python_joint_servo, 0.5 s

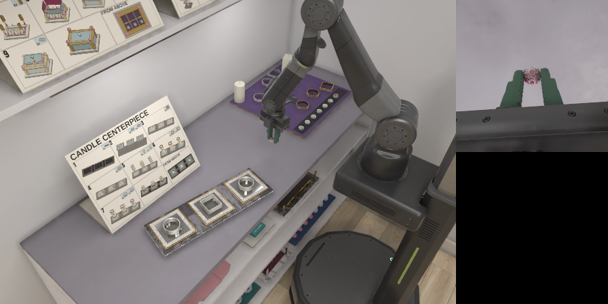R joints -18 47 106 -1 27 116, 464 60 78, 0 -1 -100, -99 13 0, 23. Torso joints 537. Base. Camera -157 1075 1107, 47 -56 -68, -77 -64 -1
arm.servo_j([-0.310, 0.826, 1.846, -0.015, 0.468, 2.028])
arm.gripper.move(0.023)
torso.move(0.537)
base.move(0.000, 0.000, 0.000)

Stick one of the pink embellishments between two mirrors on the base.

arm.servo_j([-0.566, 0.858, 1.725, 0.004, 0.557, 2.303])
arm.gripper.move(0.013)
